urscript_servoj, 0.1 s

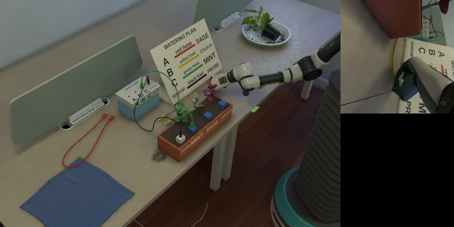R joints 15 19 71 -14 -43 -9, 529 -485 12, 5 -61 -79, 100 9 0, 0, tips 18 35 107, 20 49 107, 7 44 66, -10 40 59, -21 41 54. Torso joints 353. Base. Camera 1204 969 1296, -21 -71 -68, -96 29 0
servoj([0.2675, 0.3340, 1.2372, -0.2498, -0.7453, -0.1495])
rq_move(255)
set_thumb([0.018, 0.035, 0.107])
set_index([0.020, 0.049, 0.107])
set_middle([0.007, 0.044, 0.066])
set_ring([-0.010, 0.040, 0.059])
set_little([-0.021, 0.041, 0.054])
set_torso([0.353])
set_base([0.000, 0.000, 0.0000])

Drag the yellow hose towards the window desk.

servoj([0.1120, 0.3480, 1.4274, -0.3007, -0.8360, -0.0330])
set_thumb([0.019, 0.046, 0.101])
set_index([0.022, 0.039, 0.100])
set_middle([0.007, 0.044, 0.064])
set_ring([-0.010, 0.041, 0.057])
set_little([-0.021, 0.042, 0.052])
set_base([0.000, 0.000, 0.0003])
